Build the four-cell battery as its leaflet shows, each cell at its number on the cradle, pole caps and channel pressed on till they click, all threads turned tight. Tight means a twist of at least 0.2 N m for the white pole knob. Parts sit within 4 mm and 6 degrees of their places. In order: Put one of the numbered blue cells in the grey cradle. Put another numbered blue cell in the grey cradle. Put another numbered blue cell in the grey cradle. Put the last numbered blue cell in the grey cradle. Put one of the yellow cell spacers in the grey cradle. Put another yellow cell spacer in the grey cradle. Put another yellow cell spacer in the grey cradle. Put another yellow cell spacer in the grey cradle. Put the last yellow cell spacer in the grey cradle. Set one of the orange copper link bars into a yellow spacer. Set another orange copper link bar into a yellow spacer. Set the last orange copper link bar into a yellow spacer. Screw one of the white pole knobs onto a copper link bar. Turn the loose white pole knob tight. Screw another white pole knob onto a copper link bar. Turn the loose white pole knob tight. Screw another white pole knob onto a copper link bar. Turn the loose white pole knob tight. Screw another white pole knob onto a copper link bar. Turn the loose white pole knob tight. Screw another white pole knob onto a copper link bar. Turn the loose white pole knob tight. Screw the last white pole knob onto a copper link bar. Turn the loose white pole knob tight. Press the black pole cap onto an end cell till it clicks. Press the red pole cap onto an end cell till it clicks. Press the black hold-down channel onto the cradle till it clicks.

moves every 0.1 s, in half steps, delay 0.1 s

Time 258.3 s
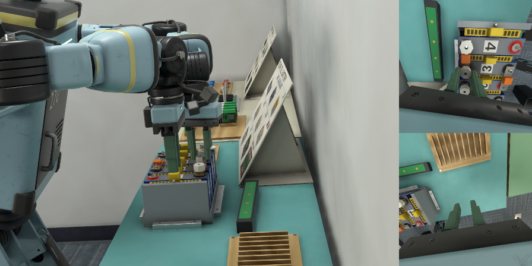C515 R481589538500600500489500401024e430527481 L493606607500600499404500528024e478544683

hold
hold
hold
L500502500500546500500
L500502500500594500500
L500502500500612500500
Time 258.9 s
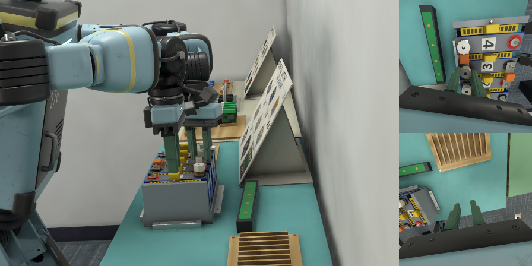C515 R481589538500600500489500401024e430527481 L493606607500600499412500548024e478543683

L500502500500612500500
L500502500500612500500
L500502500500612500500
L499502502500614500500
L499502502500614500500
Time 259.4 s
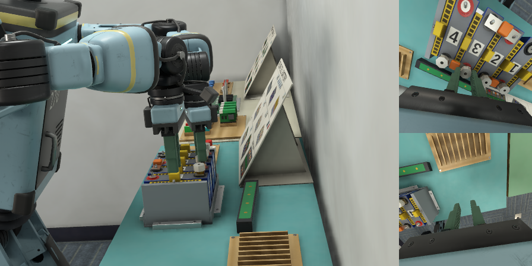C515 R481589538500600500489500401024e430527481 L493607606500600499497501600024e478543682

L499502502501614498500
L499502502501614498500
L499502502502612501500
L499502502502612501500
L499502502501614498500
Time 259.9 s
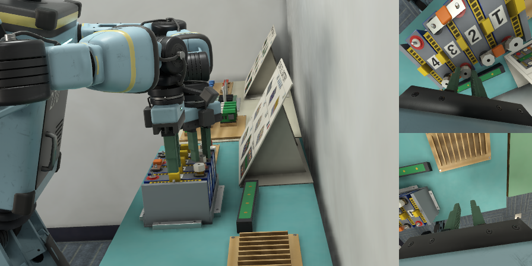C515 R481589538500600500489500401024e430527481 L493607606500600499585501553024e478542682

L501502503500614500500
L501502503502612501500
L501502503501612498500
L501502503501612498500e500490500
L501502503500612500500
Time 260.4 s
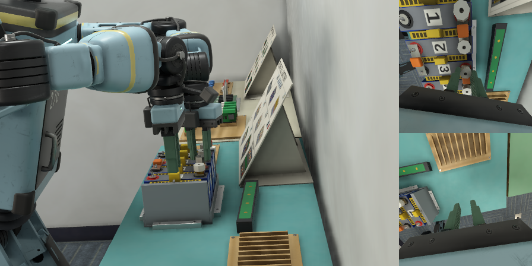C515 R481589537500600500489500401024e430527481 L493607606500600499588499453024e478541682

L501502503500614500500
L502502501501612498500
L502500501501612498500
L502500501500612500500
L502500501502612501500
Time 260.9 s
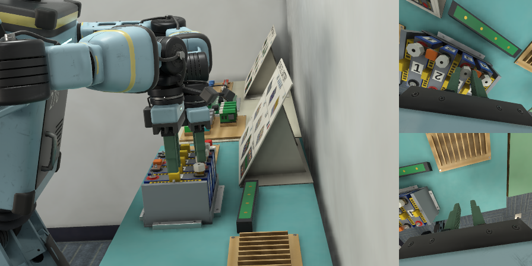C515 R481589538500600500489500401024e430527481 L493607606500600499503499400024e478540682

L502500501501614498500
L502500501501614498500
L502500501501606498500
L502500501500572500500
L502500501500536500510
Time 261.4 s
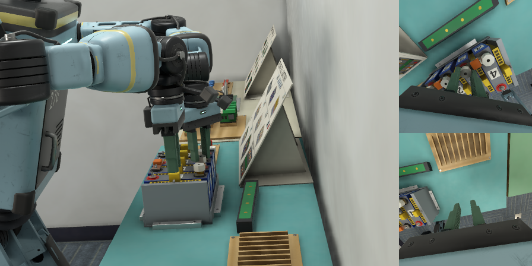C515 R481589538500600500489500401024e430527481 L493607607500600499418499443024e478540682

L501500498501518498509
L500500500501506498500
L500502500500462500500
L500500500500414500500
L500500500500392500500
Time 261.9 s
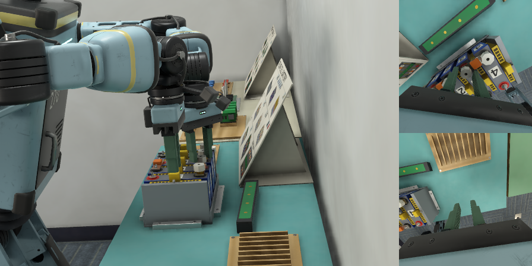C515 R481589538500600500489500401024e430527481 L493607607500600499423500436033e478540682

L498500499500388500500e500496500
L500502500499388502500
L500500500498388499500
L500500500500386500500
L500500500500386500500
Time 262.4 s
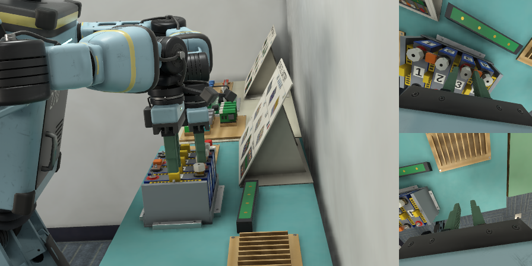C515 R481589538500600500489500401024e430527481 L493607607500600499516499401033e478540682

L500500500500386500500
L500500500500386500500
L500500500500388500500
L500500500498388499500
L500500500498388499500e499496502
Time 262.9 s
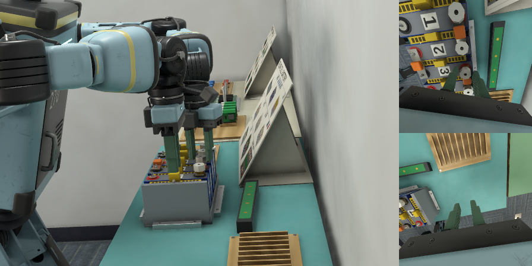C515 R481589538500600500489500401024e430527481 L493607606500600500594500465033e478541682

L500500500500388500500
L500500500500388500500
L498502499500388500500
L500500500500386500500
L500500500500386500500
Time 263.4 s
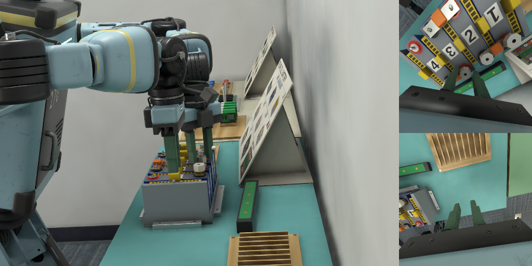C515 R481589538500600500489500401024e430527481 L493607606500600499577500563033e478541682

L500500500500388500500
L500500500500388500500
L500500500500388500500
L500500500498388499500e501498503
L500500500498388499500
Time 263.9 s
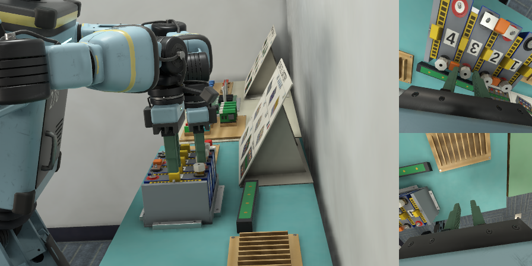C515 R481589538500600500489500401024e430527481 L493607606500600499484500599033e478543682

L500500500500386500500
L500500500500386500500
L500500500500394500486
L500500500499428502500
L500500500499464502500
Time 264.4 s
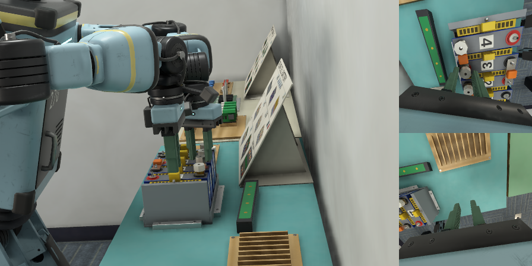C515 R481589538500600500489500401024e430527481 L493607606500600499408501540026e478544682

L500500500500488500500
hold
hold
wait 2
L500500500500546500500
L500500500500592500500
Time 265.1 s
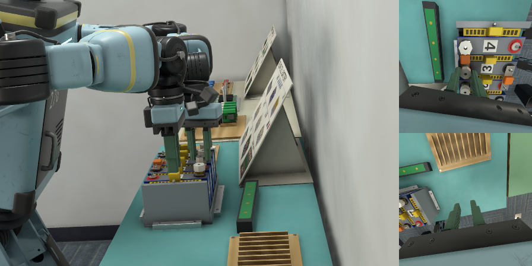C515 R481589538500600500489500401024e430527481 L493607606500600499405500532025e478544683

L500500500500612500500
L500500500500614500500
L500500500501614498500
L500500500501612498500
L500500500500614500500
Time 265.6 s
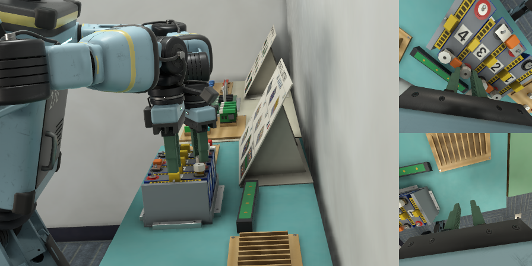C515 R481589538500600500489500401024e430527481 L493607606500600499471501596025e478543682

L500500500500612500500
L499500502500612500500
L499500502500614500500
L499500502501614498500
L499500502501612498500
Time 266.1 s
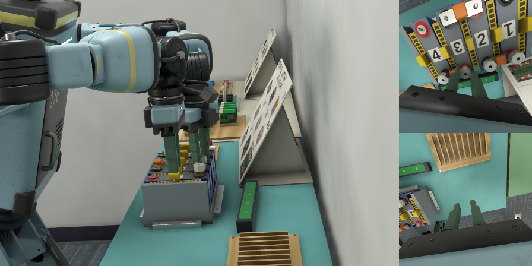C515 R481589537500600500489500401024e430527481 L493607606500600499569501573025e478542682

L499500502500612500500e501490498
L501500503502614501500
L501500503501614498500
L501500503501612498500
L502500501501614498500
